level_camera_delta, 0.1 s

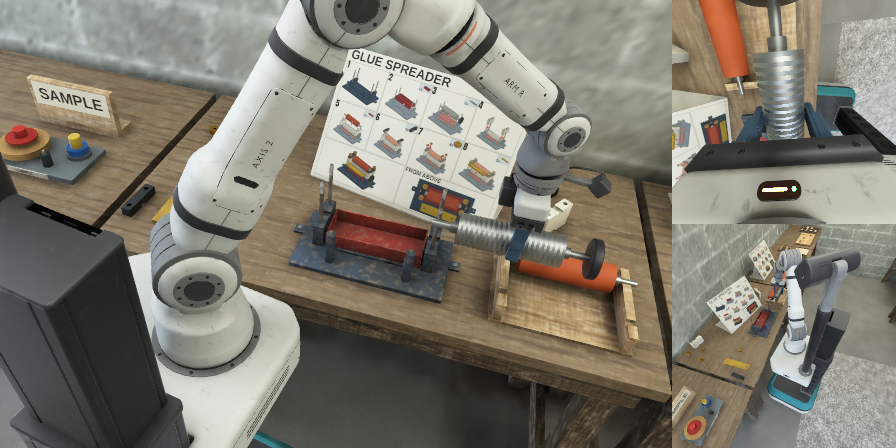R 330 623 664, 1 100 0, -28 0 -96, 55. Base. Camera 794, 4 67 74, 100 -6 0

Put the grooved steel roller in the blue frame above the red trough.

R449480525500500501489 B500500500
